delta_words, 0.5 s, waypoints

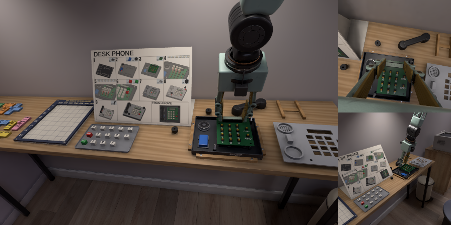R 180 454 547, 5 96 27, 98 0 -18, 69. Camera 520, -6 61 79, 99 11 0

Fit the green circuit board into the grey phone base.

R right 2 down 5 near 1 cw 1 close 11
